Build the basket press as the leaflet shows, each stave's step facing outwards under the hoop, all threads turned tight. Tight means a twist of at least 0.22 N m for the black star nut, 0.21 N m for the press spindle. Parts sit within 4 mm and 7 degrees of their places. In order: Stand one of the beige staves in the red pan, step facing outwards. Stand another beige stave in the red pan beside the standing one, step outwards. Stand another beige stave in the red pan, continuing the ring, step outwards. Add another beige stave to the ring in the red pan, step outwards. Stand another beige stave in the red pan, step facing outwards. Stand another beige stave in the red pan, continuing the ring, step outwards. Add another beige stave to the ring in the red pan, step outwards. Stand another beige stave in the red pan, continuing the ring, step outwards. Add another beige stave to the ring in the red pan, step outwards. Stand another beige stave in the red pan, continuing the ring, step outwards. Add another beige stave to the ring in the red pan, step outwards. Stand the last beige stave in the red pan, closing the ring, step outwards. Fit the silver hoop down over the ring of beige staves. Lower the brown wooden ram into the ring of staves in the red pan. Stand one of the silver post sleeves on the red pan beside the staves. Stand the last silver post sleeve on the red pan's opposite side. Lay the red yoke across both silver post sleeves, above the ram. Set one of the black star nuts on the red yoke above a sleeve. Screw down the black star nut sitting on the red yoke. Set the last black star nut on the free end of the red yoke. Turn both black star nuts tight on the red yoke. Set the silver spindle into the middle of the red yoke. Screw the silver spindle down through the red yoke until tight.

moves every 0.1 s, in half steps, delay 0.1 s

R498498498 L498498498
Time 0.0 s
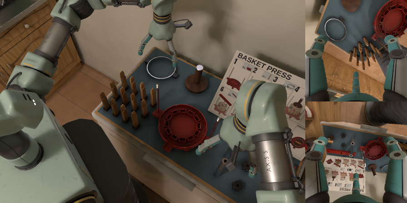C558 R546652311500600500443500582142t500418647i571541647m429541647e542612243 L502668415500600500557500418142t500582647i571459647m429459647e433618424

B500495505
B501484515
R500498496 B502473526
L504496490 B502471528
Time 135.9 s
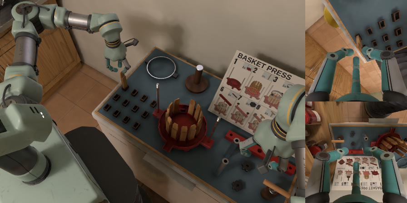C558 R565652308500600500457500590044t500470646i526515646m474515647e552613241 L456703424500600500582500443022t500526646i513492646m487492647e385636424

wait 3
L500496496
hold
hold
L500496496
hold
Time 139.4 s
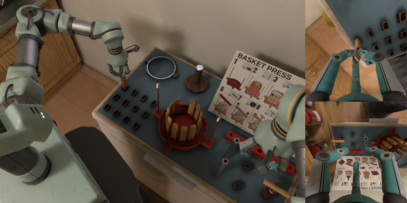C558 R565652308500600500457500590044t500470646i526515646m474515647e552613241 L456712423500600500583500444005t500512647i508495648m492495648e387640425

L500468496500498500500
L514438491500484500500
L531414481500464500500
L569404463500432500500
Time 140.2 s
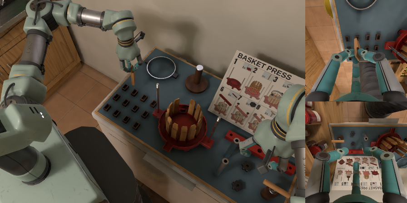C558 R565652308500600500457500590044t500470646i526515646m474515647e552613241 L472694415500600500600500495005t500513648i508495648m493495647e399632425

L659464414500360500500
L659470412500360500500
L657476410500360500500
L653484404500362498500
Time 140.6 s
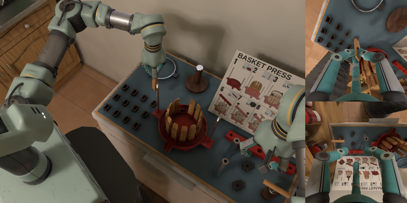C558 R566652308500600500457500590044t500470646i526515646m474515647e552613241 L497689403499600500578500563005t500513648i508495648m493495647e426630421

L644492401500366498500
L621508407500392498500
L593524418500422498500
L556534444500454498500
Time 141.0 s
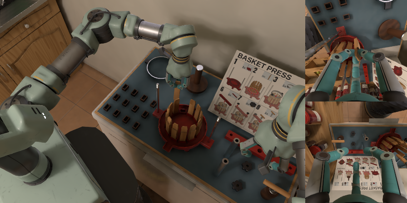C558 R566652307500600500457500590044t500470646i526515646m474515647e552613241 L521689387499600500518500598005t500513648i508495648m493495647e453633407

L529538469
L510526490
hold
L498504498
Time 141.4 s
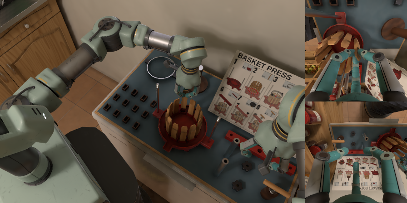C558 R566652307500600500457500590044t500470646i526515646m474515647e552613241 L525694383500600500508500600005t500513648i508495648m493495647e457637405

hold
L496498498
hold
L496498500
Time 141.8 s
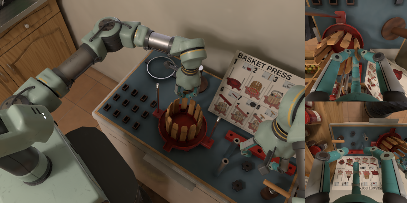C558 R566652307500600500457500590044t500470646i526515646m474515647e552613241 L525694383500600500508500600005t500513648i508495648m493495647e458637405

L496500496502500500500
L496502492
L496504488
L496506488502500500500
L496506488
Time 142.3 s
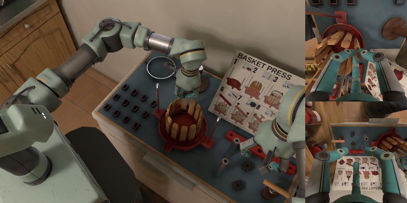C558 R566652307500600500457500590044t500470646i526515646m474515647e552613241 L525695382500600501508499600005t500513648i508495648m493495647e458638404

L496508490502500500500
L496510494
L496512496
L496512496
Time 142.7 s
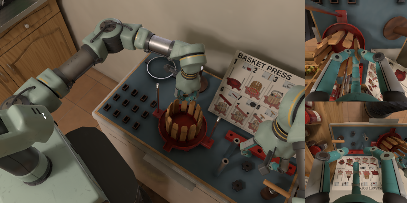C558 R566652307500600500457500590044t500470646i526515646m474515647e552613241 L525696380500600502508498600005t500513648i508495648m493495647e459639404

L496512496
L496512494498500500500
L496512494
L498512494
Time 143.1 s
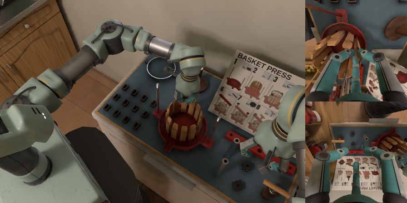C558 R566652307500600500457500590044t500470646i526515646m474515647e552613241 L525699380500600502508498600005t500513648i508495648m493495647e459640404

L498510496498500500500
L498508498
hold
hold
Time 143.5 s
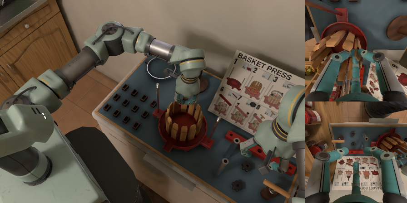C558 R566652307500600500457500590044t500470646i526515646m474515647e552613241 L525701379499600501508499600005t500513648i508495648m493495647e459641404

hold
Lt500505499i504498500m496498500
hold
Lt500505499i504498500m496498500
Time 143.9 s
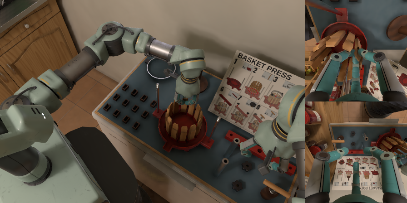C558 R566652307500600500457500590044t500470646i526515646m474515647e552613241 L525701379499600501508499600008t500515647i509495648m492494647e459641404

Lt500506499i504498500m495497500
Lt500506499i502499500m497498500
Lt500508500m498499500
Li500500499m499500500
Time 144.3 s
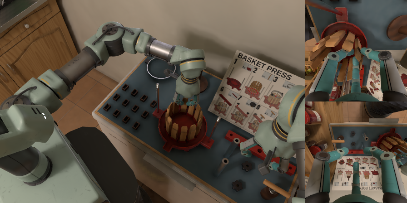C558 R566652307500600500457500590044t500470646i526515646m474515647e552613241 L525701379499600501508500600019t500523646i513493648m487492647e459642404

hold
hold
hold
Lt500499500i501499500
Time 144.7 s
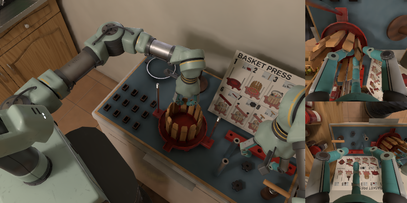C558 R566652307500600500457500590044t500470646i526515646m474515647e552613241 L525701379499600501508500600022t500527647i513493647m487492647e459642404

hold
L494498500
hold
L494498502
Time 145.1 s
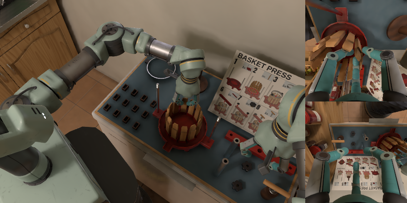C558 R566652307500600500457500590044t500470646i526515646m474515647e552613241 L525701379499600501508499600022t500526646i513492647m487492647e459642404

hold
hold
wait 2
L496482500
L496464500
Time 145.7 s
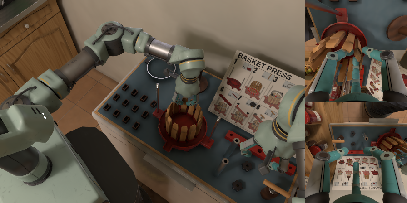C558 R566652307500600500457500590044t500470646i526515646m474515647e552613241 L525701379499600501508500600023t500526646i513492647m487492647e459641404

L494438506500502498500
L489424518500504498500
L474434551500510498500
L459462588500518500500
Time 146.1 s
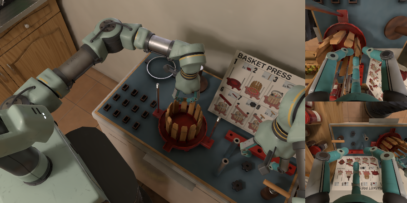C558 R566652307500600500457500590044t500470646i526515646m474515647e552613241 L524694380500600501509499600023t500526646i513492647m487492647e458637405

L445502622500524500500
L439536646500530500500
L438562656500534500500
L440578658500534500500
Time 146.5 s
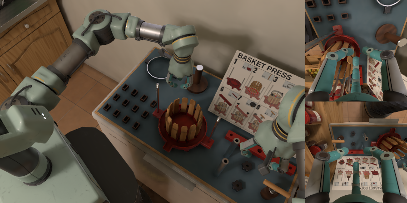C558 R566652307500600500457500590044t500470646i526515646m474515647e552613241 L517693399500600500522500598023t500526646i513492647m487492647e446636413

L444588656500534500500
L448596654500534500500
L454600654500536500500
L456604650502536500500
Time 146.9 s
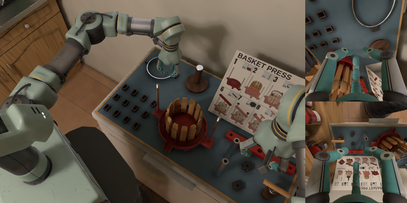C558 R566652308500600500457500590044t500470646i526515646m474515647e552613241 L510704420500600500537500593023t500526646i513492647m487492647e439641417

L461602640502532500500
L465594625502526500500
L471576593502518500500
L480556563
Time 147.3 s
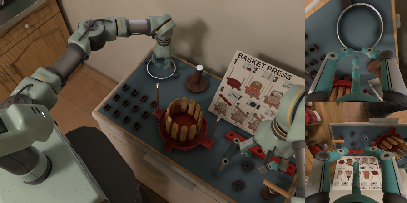C558 R566652308500600500457500590044t500470646i526515646m474515647e552613241 L504721443500600499552501585023t500526646i513492647m487492647e439650417

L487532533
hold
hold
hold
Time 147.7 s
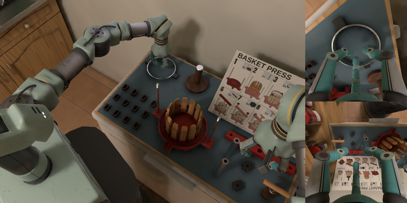C558 R566652308500600500457500590044t500470646i526515646m474515647e552613241 L502728451500600500556500583023t500526647i513492647m487492647e442655416

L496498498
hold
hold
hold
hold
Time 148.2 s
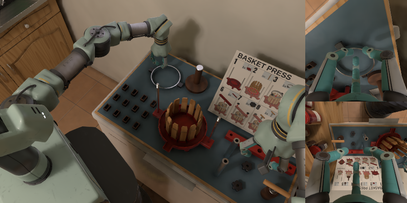C558 R566652308500600500457500590044t500470646i526515646m474515647e552613241 L502728451500600500556500583023t500526646i513492647m487492647e442655416

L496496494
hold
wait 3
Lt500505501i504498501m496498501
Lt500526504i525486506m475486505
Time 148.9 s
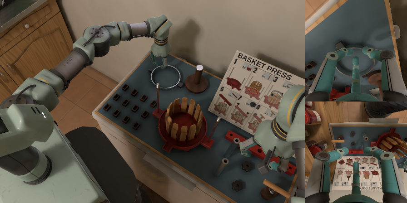C558 R566652308500600500457500590044t500470646i526515646m474515647e552613241 L502728451500600500556500583023t500526647i514492647m486492647e441655416

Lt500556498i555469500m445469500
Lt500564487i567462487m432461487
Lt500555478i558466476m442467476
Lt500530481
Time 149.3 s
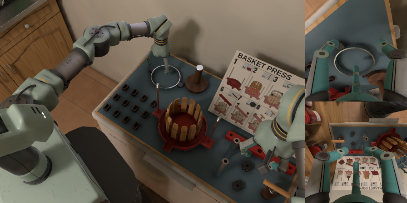C558 R566652308500600500457500590044t500470646i526515646m474515647e552613241 L502728451500600500556500583142t500588642i572459646m427458646e441655416

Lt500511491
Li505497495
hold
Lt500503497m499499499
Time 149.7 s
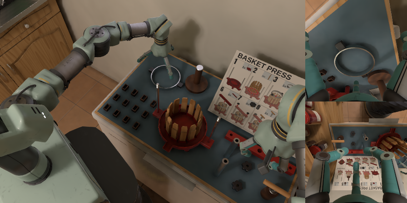C558 R566652308500600500457500590044t500470646i526515646m474515647e552613241 L502728451500600500556500583142t500607629i595445629m405446629e441655416

L498496496
L502492488
L507486474
L516484445
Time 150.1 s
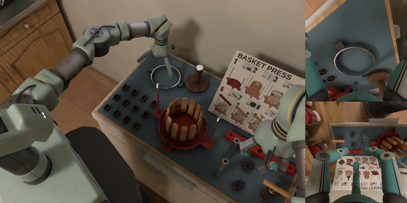C558 R566652308500600500457500590044t500470646i526515646m474515647e552613241 L502728450500600500556500583142t500609627i595445629m404445628e441655416

L525488419
L527498415
L521508429
L512508456
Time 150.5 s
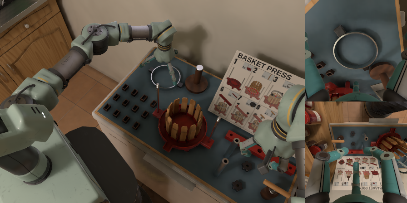C558 R566652307500600500457500590044t500470646i526515646m474515647e552613241 L507727439500600501556500583142t500609627i595445629m404445628e440654416

L505506476
hold
hold
hold
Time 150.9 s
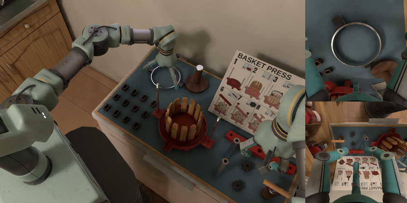C558 R566652308500600500457500590044t500470646i526515646m474515647e552613241 L508728436500600500556500583142t500609627i595445629m404445628e440654416

L496504498t500497502i497502502m504502502
L496514498t500488509i489507508m512507508
L496528500m511507508
L498538498t500488510i490506508m511506509
L498540498t500489508i491505507m510506508
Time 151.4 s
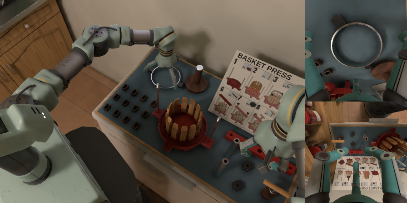C558 R566652307500600500457500590044t500470646i526515646m474515647e552613241 L507730436500600500556500583142t500600635i587450635m414450635e441656416

L498532498t500491506i494503504m505502503
L496520500t500496503i494503504m505503503
Lt500498502
L496502498t500500499i496503503m504503503
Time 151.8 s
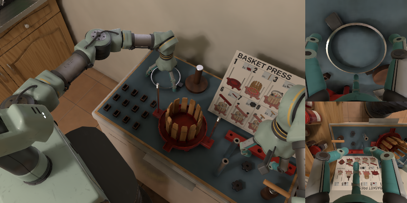C558 R566652308500600500457500590044t500470646i526515646m474515647e552613241 L508736436500600500556500583142t500589643i579454641m422455641e442659415

Lt500499500i499501501m500500501
Lt500496502i495503503m504502502
Lt500489504i487507505m512507504
Lt500498502i497501502m503502502
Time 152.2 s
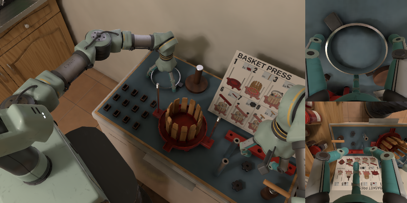C558 R566652307500600500457500590044t500470646i526515646m474515647e552613241 L507736436500600500556500583142t500587643i575457644m425457644e442660415

Lt500499501i497502501m502501501
Lt500503499i496502502m505503502
Lt500495502i487508504m515508504
Lt500489503i480512504m521512504
Lt500487504i478512504m522512504
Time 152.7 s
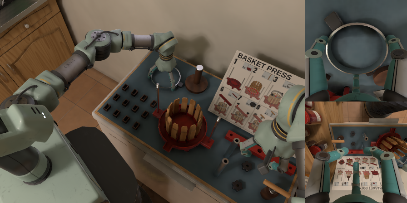C558 R566652307500600500457500590044t500470646i526515646m474515647e552613241 L507736436500600500556500583142t500583646i568462647m433462647e442660415

L498494500
L498482498i480510504
L498462498500498500500
L498426496500488500500
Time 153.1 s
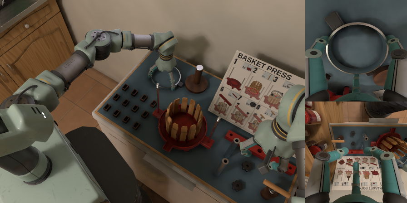C558 R566652308500600500457500590044t500470646i526515646m474515647e552613241 L507735436500600500556500583141t500582646i567462647m433463647e441659415

L500390492500472498500
L505354482500452498500
L513332467500434500500
L524328447498422500500
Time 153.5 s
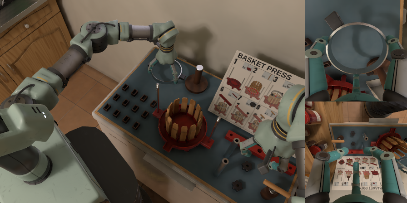C558 R566652308500600500457500590044t500470646i526515646m474515647e552613240 L508716434501600500538500592141t500582646i567462647m433463647e439648417

L537336425498416500500e535424479
L554362396498414500500e553438466
L567390371500414500500
L572420351500412502500
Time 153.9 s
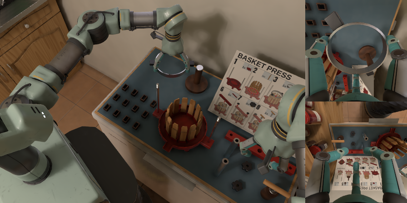C558 R566652308500600500457500590044t500470646i526515646m474515647e552613241 L516694421501600500494500600141t500582646i567462647m433463647e445637414

L572440339500412500500
L562454330500412500500
L543464322498412500500
L515474319498414500500
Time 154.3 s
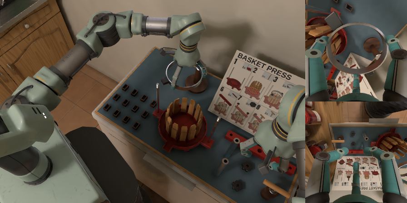C558 R566652307500600500457500590044t500470646i526515646m474515647e552613241 L527686395500600500450500586141t500582646i567462647m433463647e456633405

L489482322498418500500
L472498345500434500500
L467512373500452500500
L473528417
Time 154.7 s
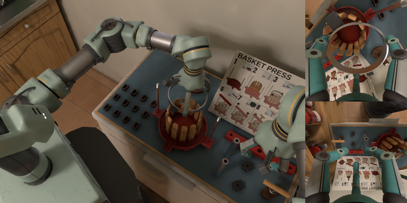C558 R566652307500600500457500590044t500470646i526515646m474515647e552613241 L525685370500600501421500562141t500582646i567462647m433463647e462636401

L482534453
L491526480
L494514494498498500500
hold
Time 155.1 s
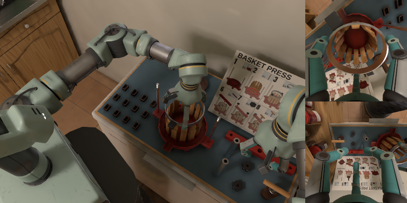C558 R566652307500600500457500590044t500470646i526515646m474515647e552613241 L523690364500600500418500557141t500582646i567462647m433463647e463640400

hold
hold
hold
hold
L498496502
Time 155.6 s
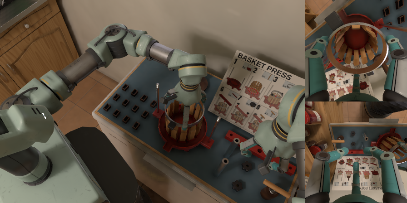C558 R566652307500600500457500590044t500470646i526515646m474515647e552613241 L523690364500600500418500557141t500582646i567462647m433463647e463640400

L498496504
hold
L496496502
hold
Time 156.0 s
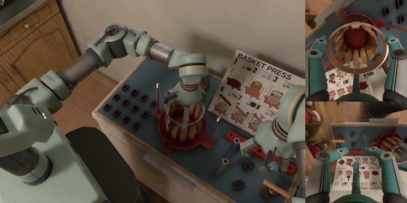C558 R566652307500600500457500590044t500470646i526515646m474515647e552613241 L523690365500600500418500557141t500582646i567462647m433463647e463640400

hold
L498498498
L500502498
L502506496
L502510496
L500510498
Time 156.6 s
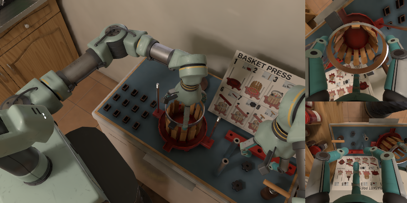C558 R566652307500600500457500590044t500470646i526515646m474515647e552613241 L523691365500600500418500557141t500582646i567462647m433463647e463641400

L500510498
L498510500500500500500
L498512500
L496512500i479510504m520512504
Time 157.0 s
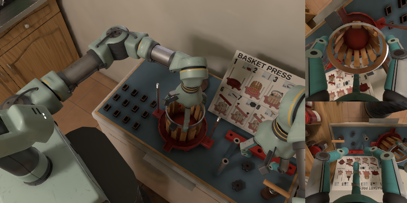C558 R566652307500600500457500590044t500470646i526515646m474515647e552613241 L524694364499600500418500557141t500582646i567462647m433463647e464643400

L496512500e504522498
L496512500e506520496
L496512500
L496516500
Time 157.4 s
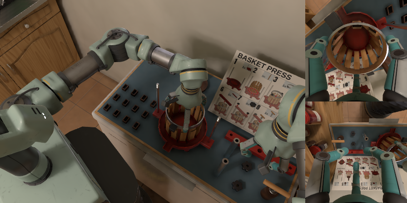C558 R566652307500600500457500590044t500470646i526515646m474515647e552613241 L524696364499600500418500557141t500582646i566462647m433463647e464645400

L496516500
L496516500
L496516500
L496516500
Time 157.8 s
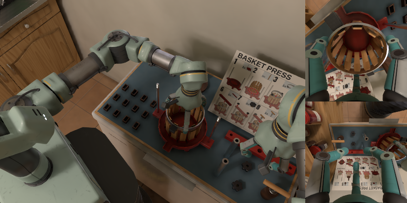C558 R566652307500600500457500590044t500470646i526515646m474515647e552613241 L524698364499600500418500557141t500582646i566462647m433463647e464646400

L496518502
L496518502i481512504m521510504
L496518502
L496514502
